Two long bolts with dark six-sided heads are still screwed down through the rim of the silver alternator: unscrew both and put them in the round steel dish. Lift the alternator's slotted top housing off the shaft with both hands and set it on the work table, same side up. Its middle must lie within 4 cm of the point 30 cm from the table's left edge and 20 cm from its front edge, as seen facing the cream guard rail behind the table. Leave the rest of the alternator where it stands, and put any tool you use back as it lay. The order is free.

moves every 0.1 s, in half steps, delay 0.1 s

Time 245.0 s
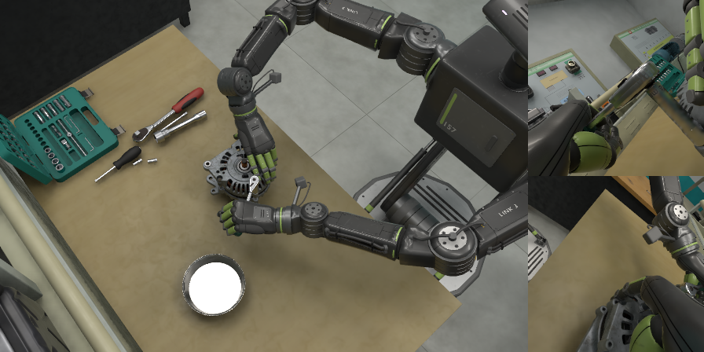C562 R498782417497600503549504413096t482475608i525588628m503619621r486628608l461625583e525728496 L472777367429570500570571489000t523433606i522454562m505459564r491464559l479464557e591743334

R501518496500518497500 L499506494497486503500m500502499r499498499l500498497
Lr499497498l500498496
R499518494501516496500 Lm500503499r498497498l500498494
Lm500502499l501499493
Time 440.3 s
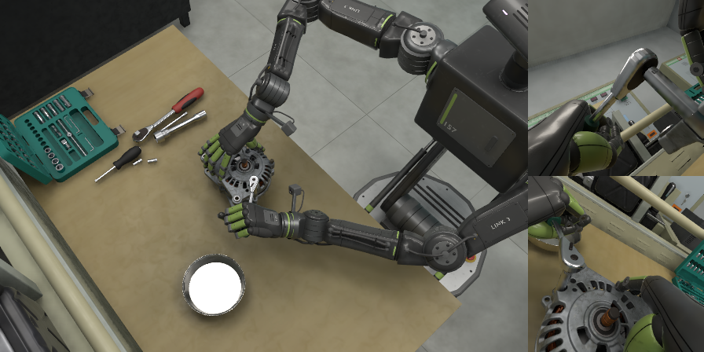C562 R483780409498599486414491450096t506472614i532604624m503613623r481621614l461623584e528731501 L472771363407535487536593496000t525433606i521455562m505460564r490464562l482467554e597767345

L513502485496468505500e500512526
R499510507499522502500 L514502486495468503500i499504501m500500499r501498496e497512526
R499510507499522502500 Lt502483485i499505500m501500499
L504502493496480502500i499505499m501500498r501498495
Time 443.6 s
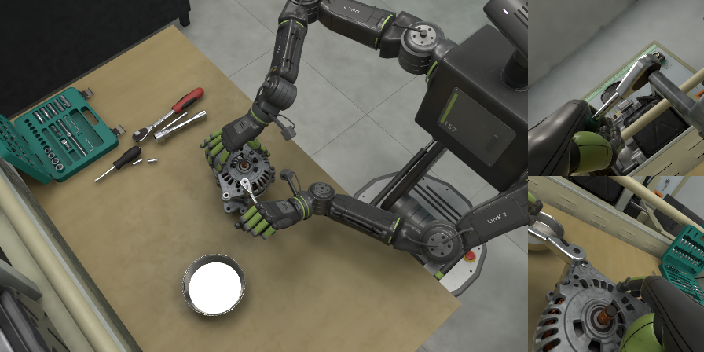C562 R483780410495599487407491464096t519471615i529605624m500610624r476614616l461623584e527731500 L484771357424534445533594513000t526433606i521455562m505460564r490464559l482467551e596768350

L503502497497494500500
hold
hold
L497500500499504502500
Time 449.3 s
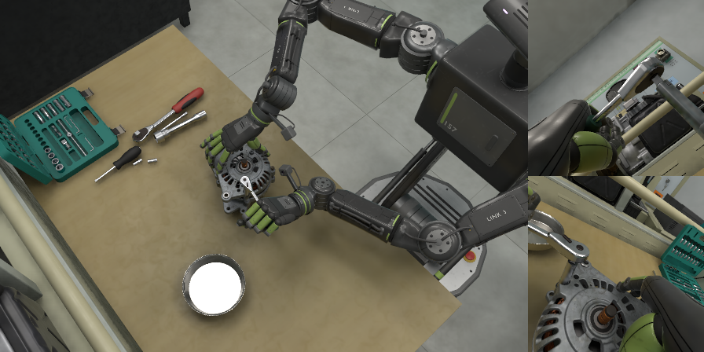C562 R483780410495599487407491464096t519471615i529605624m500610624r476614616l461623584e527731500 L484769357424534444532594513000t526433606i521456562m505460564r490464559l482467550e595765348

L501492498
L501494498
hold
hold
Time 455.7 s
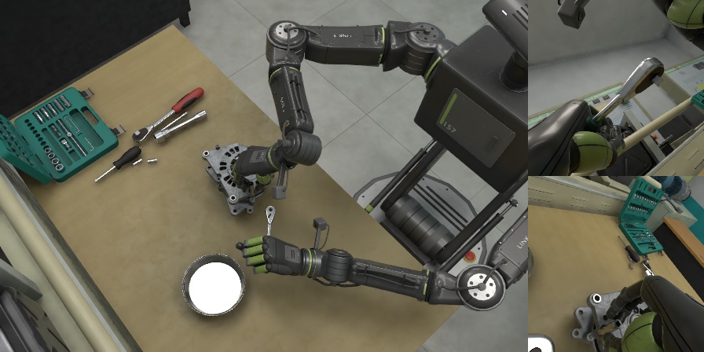C562 R491770389499600499405499532010t516536622i523561624m506560623r490540565l478539559e513724457 L482764342406534498534594492000t526433606i521456562m505460564r490464559l482467550e606755319

Rt499494502i501503501m500504502r500500501l500500501
hold
hold
R502496501t500497501
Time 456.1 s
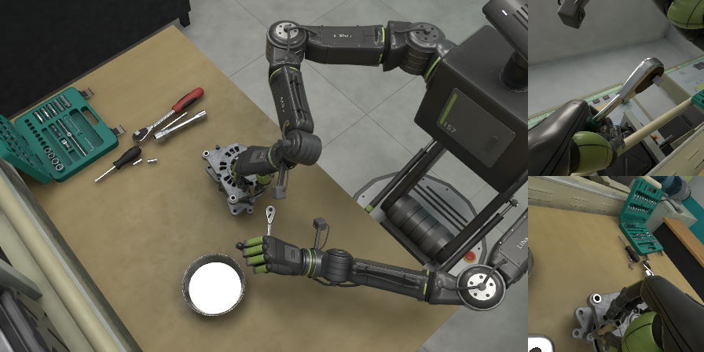C562 R491770389499600499405499532018t515530624i524563625m506564625r490540566l478539559e513724457 L482764342406534498534594492000t526433606i521456562m505460564r490464559l482467550e606755319

Ri500501500
hold
hold
R504494501501500498500t500506500i500496500m500495500
R505492504503492500500e501486508
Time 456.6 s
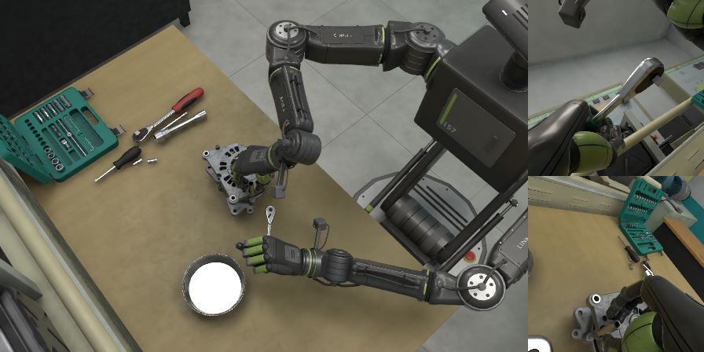C562 R491770389500600500405500532018t515530625i524563625m506563625r490540566l478539559e513724458 L482764342406534498534594492000t526433606i521456562m505460564r490464559l482467550e606755319

R505492504503454500500i500496500m500495500e504478542
R504496501503416500500t500504500i500496500m500496500e508494576
R505496504502398501500t500501500i499500500m500499500
R503496503500394500500t501506498i499498499m500497499r500500499l501500499
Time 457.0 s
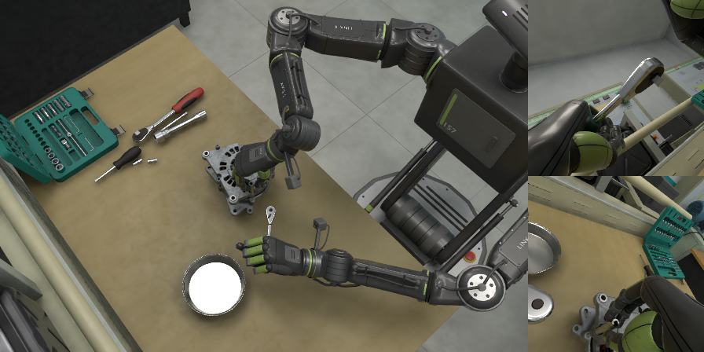C562 R492769390500600501402500481007t515536625i524559625m506558625r490540566l478539559e515722471 L482764342406534498534594492000t526433606i521456562m505460564r490464559l482467550e606755319

R503496500500394500500t500502499m500499499r500501500l501500500
R503496500499396502500t500506498i500496499m500497499r500500499l501500499
R501496498499404502500t500509497i500494498m499496498r500500497l500500497
R500496500499410502500t500510497i499494499l501500497
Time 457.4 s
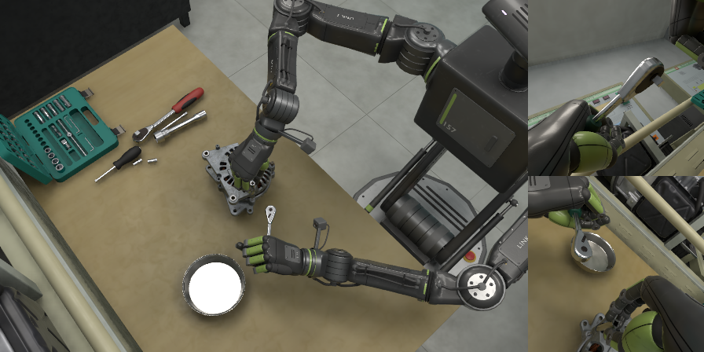C562 R492769390500600502441502419003t516539623i524558625m506556624r490540564l479539558e518725484 L482764342406534498534594492000t526433606i521456562m505460564r490464559l482467550e606755319

R500496500499414502500m500496499r500500497
R499496502499416502500r500500497l501501498
R500498500502414501500l500500498e488502470 Le499500502
R500500500502408501500i499495498m500496498r500500497l500500498
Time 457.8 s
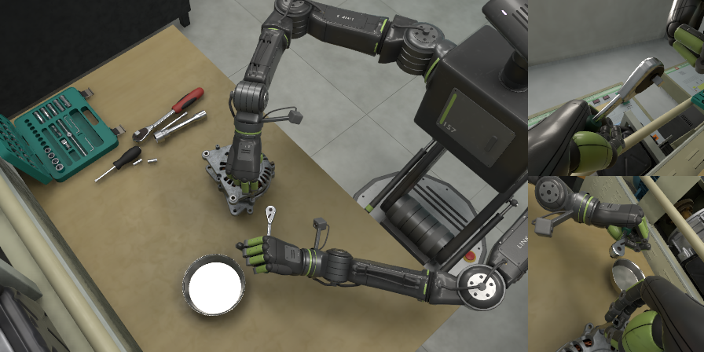C562 R492769390500600501501501400002t515539624i523558625m506556625r490540561l479540555e518727482 L482764342406534498534594492000t526433606i521456562m505460564r490464559l482467550e606755319

R500498500502402501500t500507497r500501497l500500498
R501500498502398501500e478506413
R501498498502394501500
R503498500503392500500t500508497r500501498l500501499
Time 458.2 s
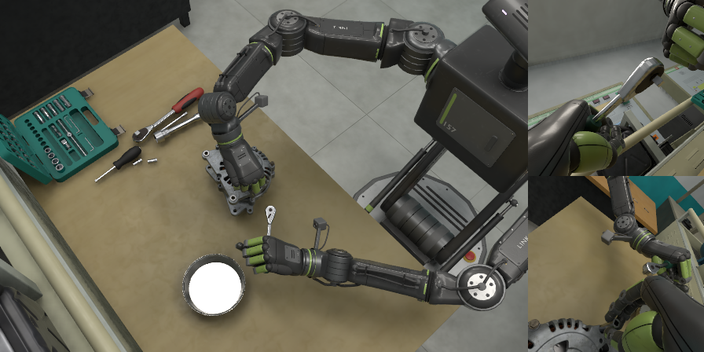C562 R491769389500600500569500428003t515539623i523557625m506555625r490541558l479540553e514728465 L482764342406534498534594492000t526433606i521456562m505460564r490464559l482467550e606754319

R503498500503394500500
R503498500502428501500
R504498501503470503500r499501499l500501499
Re500490490 Le497500500
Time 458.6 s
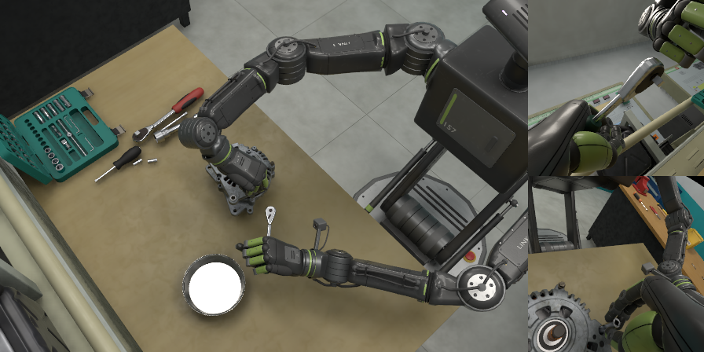C562 R491769389501600500596499472002t515539623i523557625m506556625r490542556l478541552e513727448 L482764341406534498534594492000t526433606i521456562m505460564r490464559l482467550e606755319

hold
Rt501506499i499497499m500497499r500501499
Rt500504499i500497499m500498499r500501500
Rt500505499
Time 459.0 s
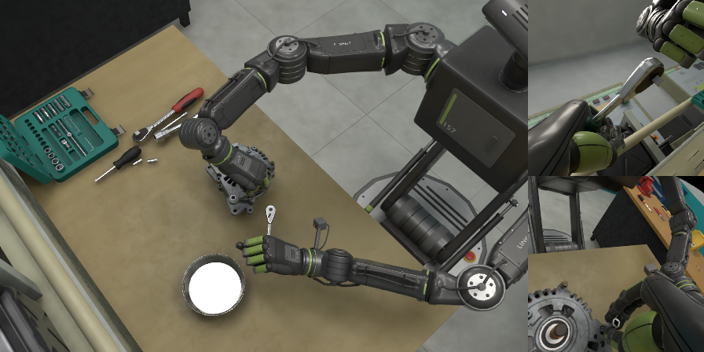C562 R491769389500600501596500472003t515538624i523557625m506556625r490543556l478542551e513726448 L482764342406534498534594492000t526433606i521456562m505460564r490464559l482467550e606755319

R503498500500502500500t500503499i500499499m500499499
R503496500500506500500t500501500i499500500m500499500
R503496500499526502500t500498500i499502500m500502500
R503496500499564502500t500496500i500504500m500504500
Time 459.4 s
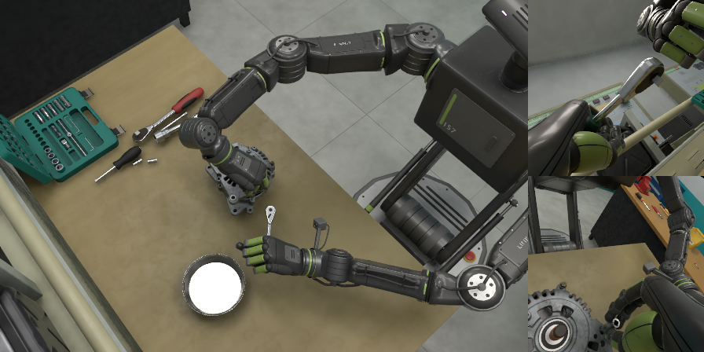C562 R491769389500600501593500464005t515537624i523558625m506557625r490543556l478542551e513726451 L482764341406534498534594492000t526433606i521456562m505460564r490464559l482467550e606755319

R503496503497594500500t500494500i500506500m500507500r500499501l500499501
R505496504497606500500t500494500i500506500m500507500r500498504l500499503e509504613
R504496501496606499500i500503500r500499504
R506494499496602499500t500497500r500499503l501498506
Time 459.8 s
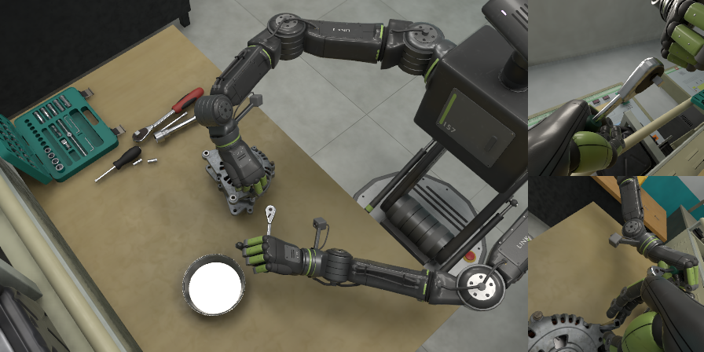C562 R491769390500600501545501411018t515531624i523565625m506564625r490541559l478540554e515727473 L482764342406534498534594492000t526433606i521456562m505460564r490464559l482467550e606754319

R507496498496598499500m500500501r500499506l501500503e521488572
R507494498497592500500l500500503
R506496499497586500500i500500501r500500504l500500502
R506496499497584500500l501499502
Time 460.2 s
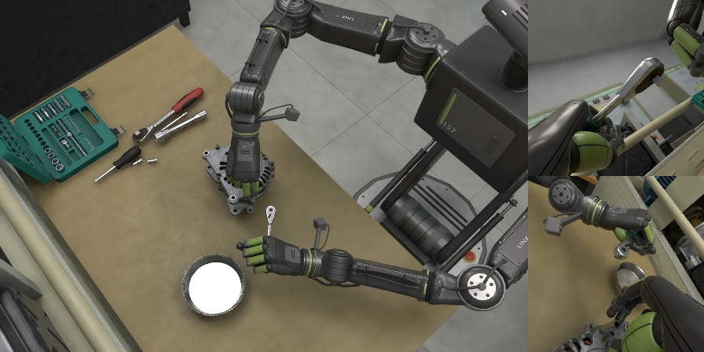C562 R492769390500600501478501402020t515530624i523565625m506564626r490540565l478540558e519725484 L482764342406534498534594492000t526433606i521456562m505460564r490464559l482467550e606755319

R506498499497584497500r500500501l501500501
R504496498498588499500l501500501
R503498497498594499500l500500501
R503496497497600500500
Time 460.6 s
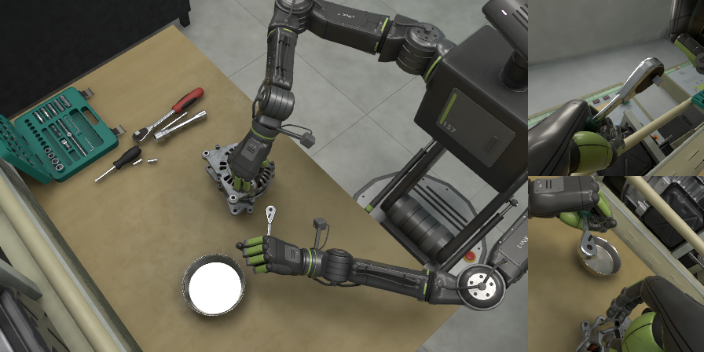C562 R492769390501600501423501436020t515529624i523565626m506564626r490540566l479539559e518723482 L482764342406534498534594492000t526433606i521456562m505460564r490464559l482467550e606755319

R501498498500602500500
R501498498500606500500e480488411
R501498498500608500500
R503498500500594500500e491492410
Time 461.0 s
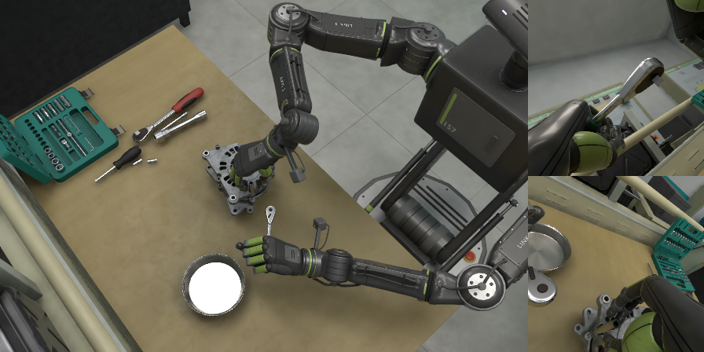C562 R492769389500600500400500508020t515529624i523565626m506564626r490540566l479539560e514721464 L482764342406534498534594492000t526433606i521456562m505460564r490464559l482467550e606754319

R504500501501554498500
hold
hold
hold
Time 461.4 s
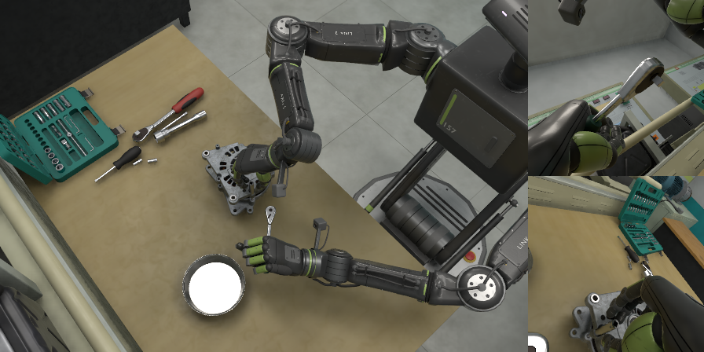C562 R492769390500600500405500531020t515529624i523565626m506564626r490540566l479539560e513721458 L482764342406534498534594492000t526433606i521456562m505460564r490464559l482467550e606755319

Rt500504501i500494500m500494500
hold
Rt500504500i500493499m500494499
Rt500504499i500498499m500499499
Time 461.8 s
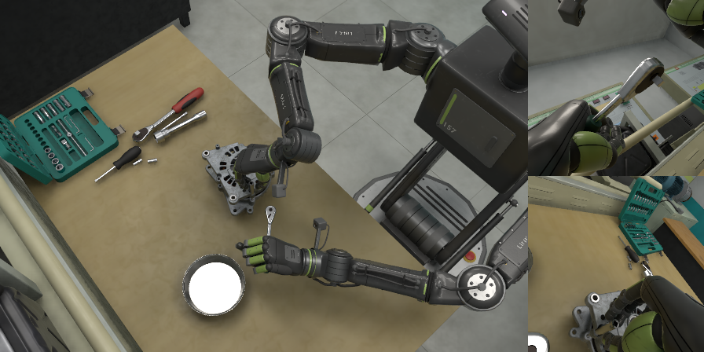C562 R492769390500600500405500531010t515533625i523559626m506558625r490540566l479539560e513721458 L482764342406534498534594492000t526433606i521456562m505460564r490464559l482467550e606755319

Rt501505498i500497499m500497499r500500499l500500499
R503496500t500501500i500501500m500501500r499500500l501500500
Rt500502500i500498500m500499500r500500499
Rt500505499i499497499m500498499r500500497l500500497
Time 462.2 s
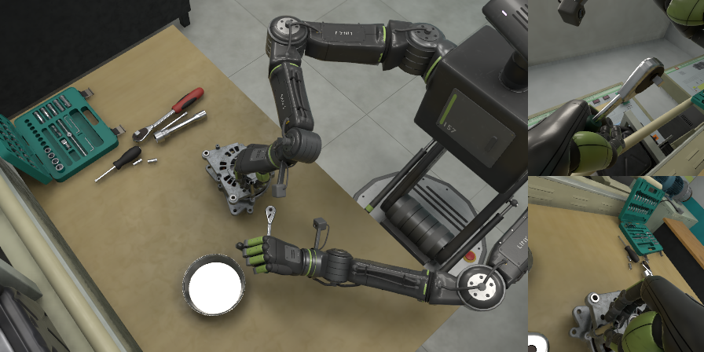C562 R492769390500600500405500531007t515536624i524558625m506558625r490540566l479539559e513721458 L482764342406534498534594492000t526433606i521456562m505460564r490464559l482467550e606755319

R503498500500488500500t500504499i500497499l500500497
R503498500500448500500r500500497
R504496501502412501500t501504499r500500497l501501498
R503496503502396501500t501505499i499497500m500498500l501501498e515502592
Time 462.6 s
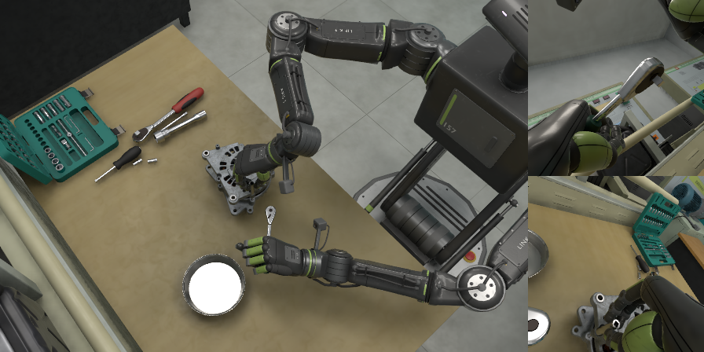C562 R492769389500600501400500497004t516537624i524557625m506556624r490540562l479539556e514722467 L482764342406534498534594492000t526433606i521456562m505460564r490464559l482467550e606755319

R504496501502394501500t500506498i499496499r500500497l501501498
R504496501500396503500t499507497i499495498m500497499r500501497l500500498
R503496500499400502500t499508497i499494498l500500498
R500496500500406500500m499496498r500501498l500500498
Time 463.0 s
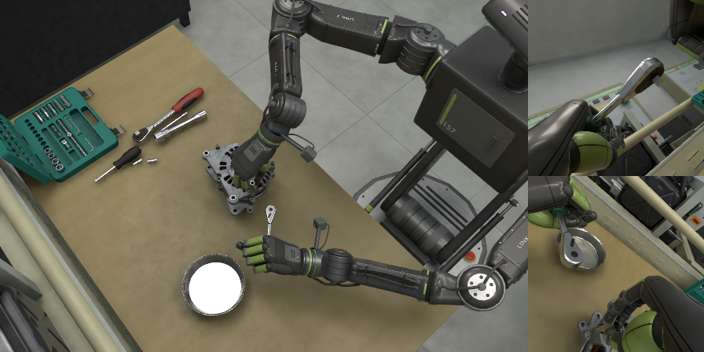C562 R492769390500600502430501429003t515538623i524556625m507556625r490541559l479540553e518724483 L482764342406534498534594492000t526433606i521456562m505460564r490464559l482467550e606755319

R500496500500412500500t501508497r500501498l500501498
R500496500499414502500
R500498500499416502500t502509498r500501499
R500498500500414500500
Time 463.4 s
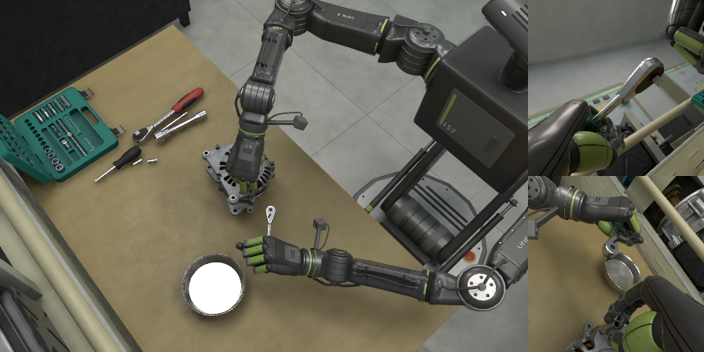C562 R492769389500600501487501401002t514538623i524555625m506556624r490542557l478541551e518726484 L482764342406534498534594492000t526433606i521456562m505460564r490464559l482467550e606755318

R500498500503406500500
R500500500502398501500r499501499
R501500498502394501500
R501498498502392501500t501506498
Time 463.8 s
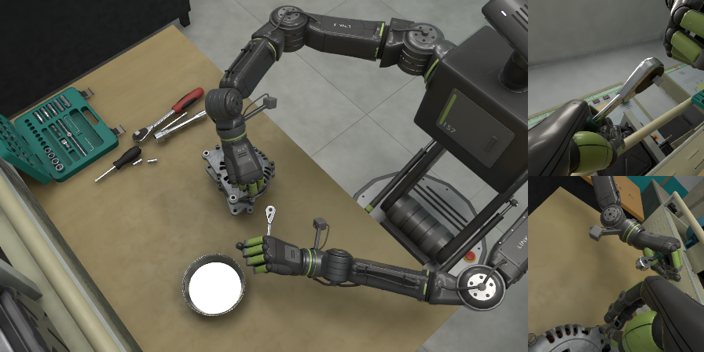C562 R491769389500600500557500418002t515539624i524556625m506556624r490543556l478541551e514729469 L482764342406534498534594492000t526433606i521456562m505460564r490464559l482467550e606755318

R503500500503392500500t501505498e488490382
R503498500504400501500i499496498m501497499
R503498500503436503500
Rt501508497m500497499
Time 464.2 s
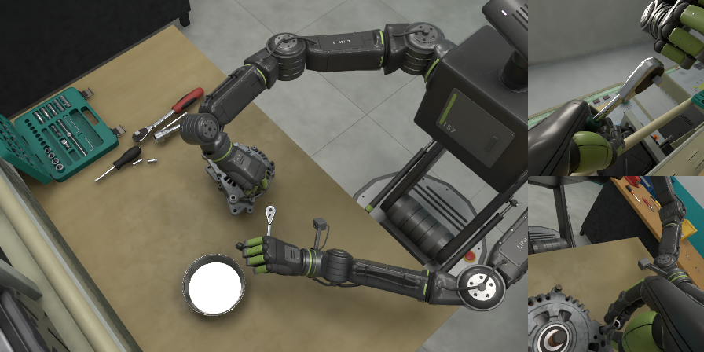C562 R491769389501600500596499471003t515538624i524555625m507555625r490543556l478541551e513727449 L482764341406534498534594492000t526433606i521456562m505460564r490464559l482467550e606755319

Rt501509497i499496499
R503498503502500501500t501505498i499498499m500498499
hold
Rt501504499i499497499m500498499
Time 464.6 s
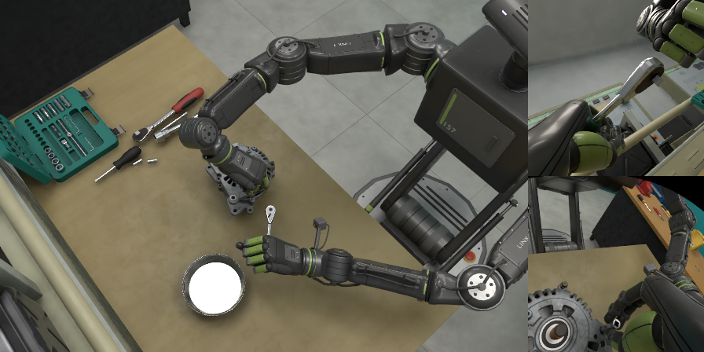C562 R491769389500600500596500472003t515538623i524556625m506556624r490543556l478541551e513727448 L482764342406534498534594492000t526433606i521456562m505460564r490464559l482467550e606755319

R503496500500504500500t500502500i500498500m500499500
R503496500500508500500t499500500i501500500m500501500
R502496501500536500500t500498500i500502500m500503500
R503498500499576502500t500496500i500505500m500505500e495504581
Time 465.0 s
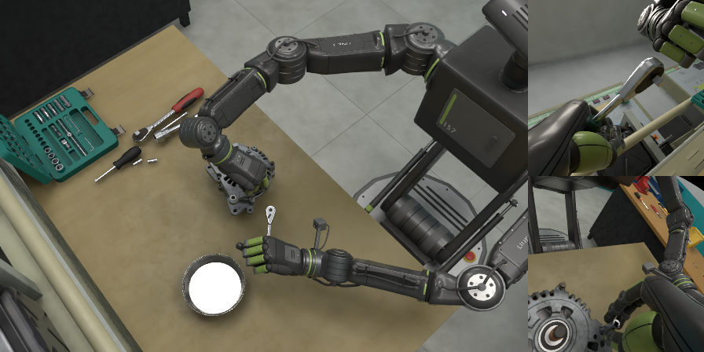C562 R491769389500600501592500461005t514536624i524557625m506557625r490543556l478541551e513728451 L482764341406534498534594492000t526433606i521456562m505460564r490464559l482467550e606755319

R503496503499600502500t500493500i500507500m500507500r500498502l500499502
R505494504497606500500t500495500i500506500r500498506l500499503
R504494501496606499500r500500505
R506496499496602499500r500500503l501499505e521492585
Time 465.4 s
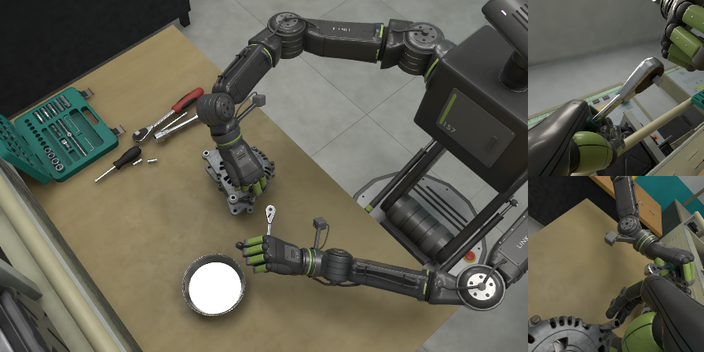C562 R491769390500600502540502409018t514530624i524564625m506564625r490541561l478540554e515728474 L482764342406534498534594492000t526433606i521456562m505460564r490464559l482467550e606755319

R507496498496596499500t501499501r500500502
R507494498496590502500r500500502l501499504
R507496498497586500500r500500502 L503498500
R506496499497584500500m500500501r500500502
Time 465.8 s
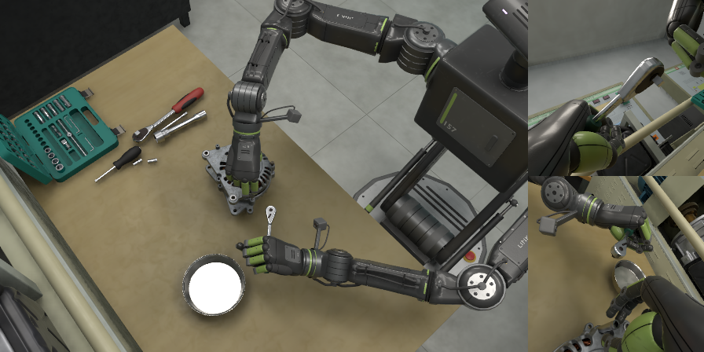C562 R492769389500600501473501404020t515529625i524564625m506564625r490541563l479539559e519725484 L482764342406534498534594492000t526433606i521456562m505460564r490464559l482467550e606754319

R506498499497584500500r500500502l500500501
R504498498498588499500
R503496497498594499500r500499501
R501496498498602499500
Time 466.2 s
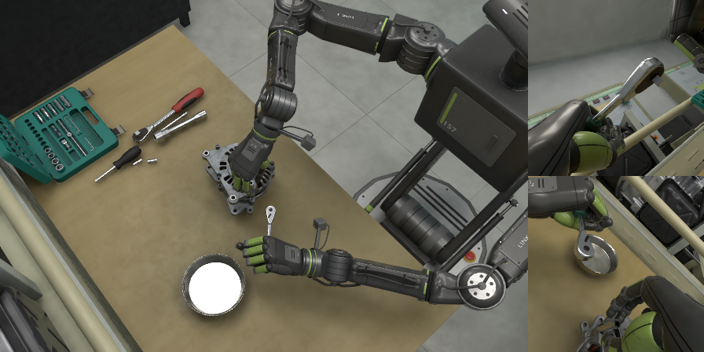C562 R492769390500600501420501440020t515529625i524564625m506564626r490541565l478539560e517724481 L482764342406534498534594492000t526433606i521456562m505460564r490464559l482467550e606754319

R503498500498606499500
R504500498498606499500e482486405
R501500498500606500500
R503496500503584500500
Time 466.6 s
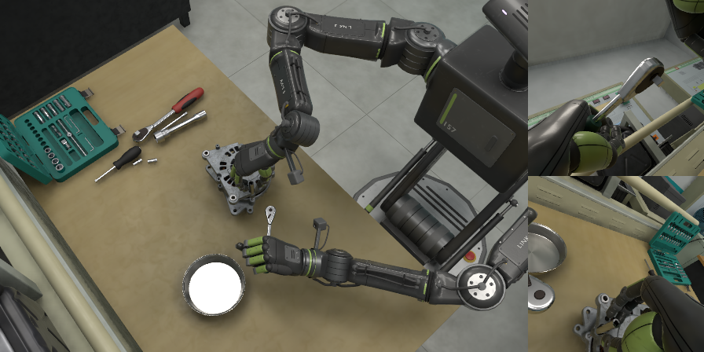C562 R492769389500600499401500513020t515529625i524564625m506564626r490540566l478539560e514723463 L482764342406534498534594492000t526433606i521456562m505460564r490464559l482467550e606755319

R504498501503542500500
hold
hold
hold
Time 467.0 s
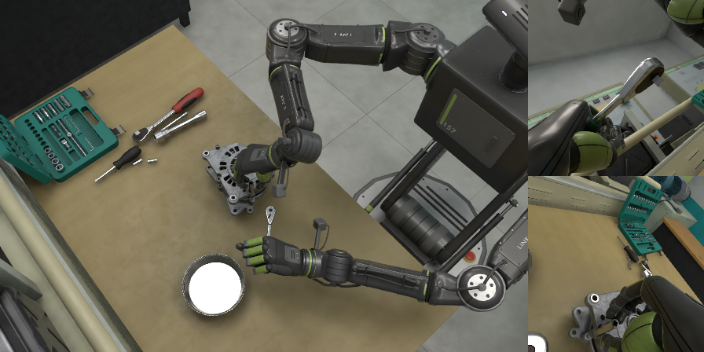C562 R492769390499600500405499531020t515529625i524564625m506564626r490540566l478539560e513723458 L482764342406534498534594492000t526433606i521456562m505460564r490464559l482467550e606755319

Rt500506500i500497501m500494500
hold
Rt500506499i500495500m500494499
Rt500502499i500498499m500498499
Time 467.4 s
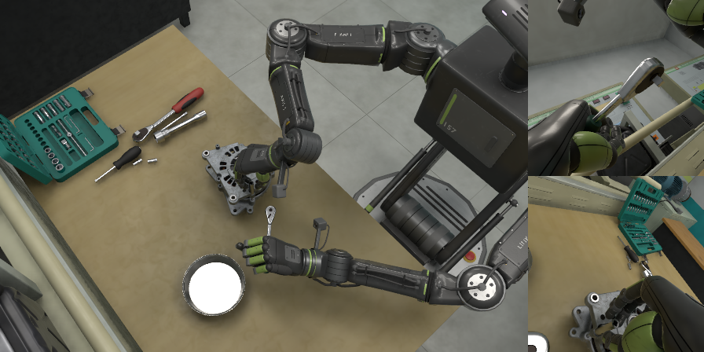C562 R492769390500600501405499531009t515535625i524561626m506558626r490540566l478539560e513723458 L482764341406534498534594492000t526433606i521456562m505460564r490464559l482467550e606755319

Rt500505499i499496499m500497499l500500499
Rt500501500i500497500m500499500l501500500
Rt500502500i500498500m500499500
Rt501506498i499497499m500498499r500501498l500501498
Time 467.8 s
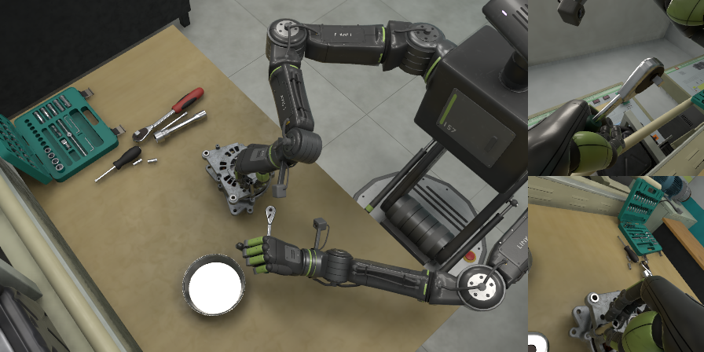C562 R492769390500600501405499531006t515537624i524558625m506557625r490540566l479539559e513723458 L482764342406534498534594492000t526433606i521456562m505460564r490464559l482467550e606755319

Rt500504498i499499499r500500497l501500497
Rm500499499r500500497
R503496500500476500500i500498499r500500497l501500498
R503496500500434500500t501504499i500497499m500498499r500500497l500500498e505498561
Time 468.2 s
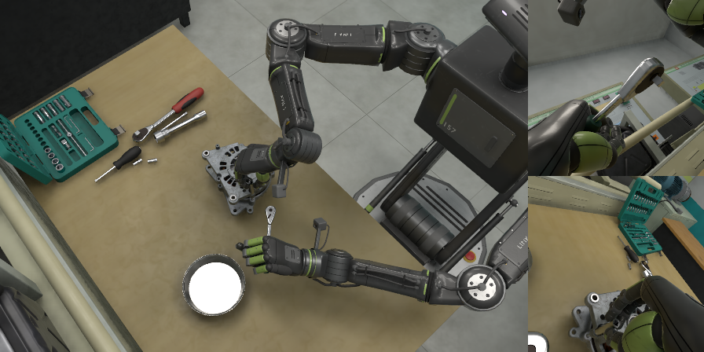C562 R492769389500600501403500525004t515538623i523559625m506556624r490540562l479539556e513723459 L482764341406534498534594492000t526433606i521456562m505460564r490464559l482467550e606755319

R503496500500404500500l500500498
R503496503502394501500t500505499r500501497l500500498
R503496503502394501500t499506498i499496499l500501498
R503496500499396502500t499507498r500501497l500501498e521506569
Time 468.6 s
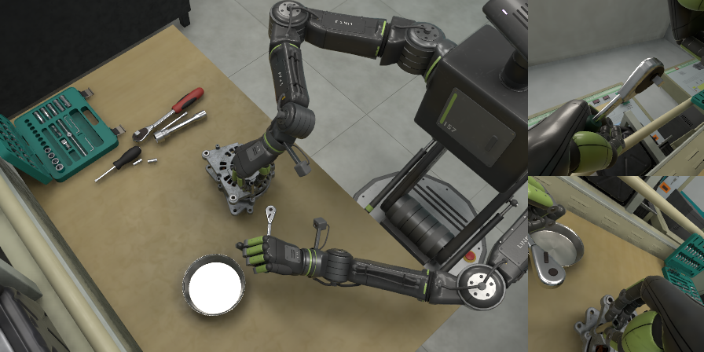C562 R492769390500600502412501453004t516538623i524559625m507555624r490541559l479540554e516724477 L482764342406534498534594492000t526433606i521456562m505460564r490464559l482467550e606754319

R503496500499400502500t499507497i499495498m499498499l500501498
R501496498499408502500t500508497i499494498m499497499r500501498
R501496498500414500500l500501499
R500498500500416500500i499496499m500496499r500501499l500501499
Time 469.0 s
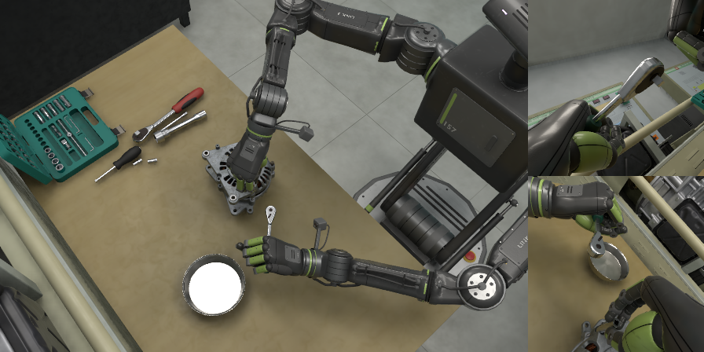C562 R492769389500600501462501407002t514539623i524557625m506556624r490542557l478541552e519725485 L482764342406534498534594492000t526433606i521456562m505460564r490464559l482467550e606755319

R500498500500414500500t502507498i499496499r500501499
R499498502502410501500
R500498500502402501500
R501500498502396501500
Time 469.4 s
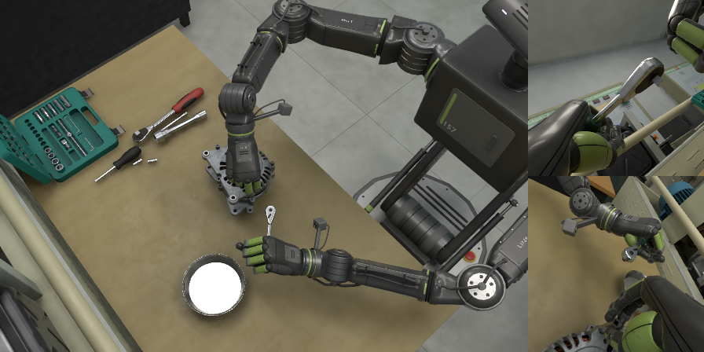C562 R491769390500600501528501404002t516539623i524558625m506555624r490543556l478542551e516728477 L482764342406534498534594492000t526433606i521456562m505460564r490464559l482467550e606754319

R501500498502394501500i499494498
R501498498502392501500
R503498500503392500500e492488377
R504498498503412500500
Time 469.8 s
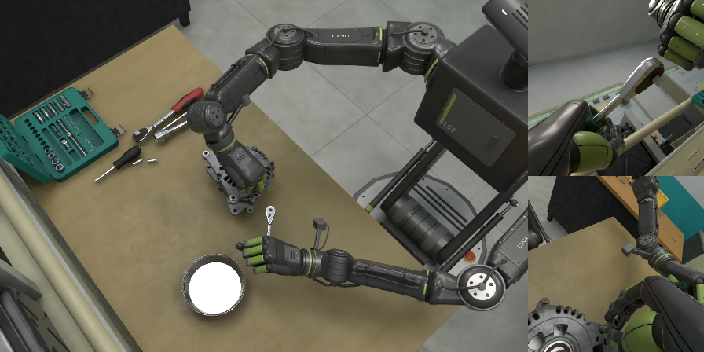C562 R491769389501600500588499453002t516539623i524557625m506554624r490543556l478542551e513729455 L482764341406534498534594492000t526433606i521456562m505460564r490464559l482467550e606755319

R504496501503454503500
R503498503503486503500
Rt501506498m500498499
Rt501504499i499497499m500499500
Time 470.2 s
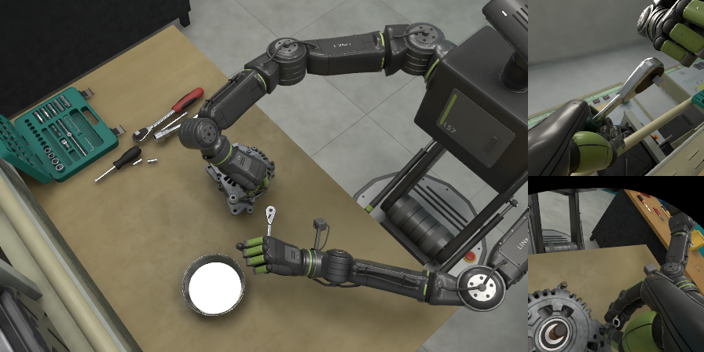C562 R491769389500600500596500472002t514539623i524557625m506554624r490543556l478542551e513728448 L482764342406534498534594492000t526433606i521456562m505460564r490464559l482467550e606755319

hold
Rt501503499
R503496500500504500500t500502500i500499500m500499500
R503496500499514502500t500499500i500501500m500501500
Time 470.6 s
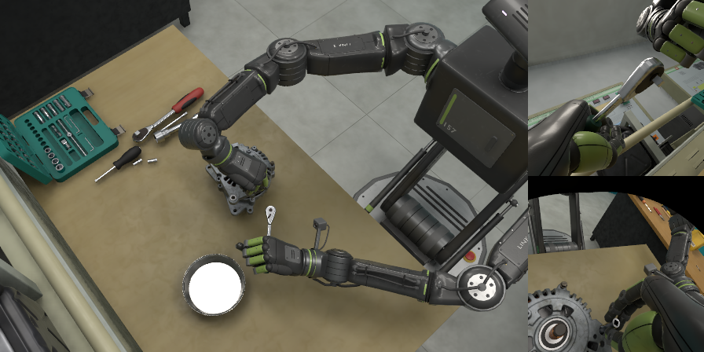C562 R491769389500600501596500471003t515538623i524557625m506555625r490543556l478542551e513727448 L482764341406534498534594492000t526433606i521456562m505460564r490464559l482467550e606755319

R503498503499550502500t500497500i500503500m500503500
R503498503499586502500t500495500i500505500m500505500e498510591
R503496503497602500500t500493500i500506500m500509500r500500503l500499504
R504494501496606499500i500504500m500507500r500499504l500499503e514500607
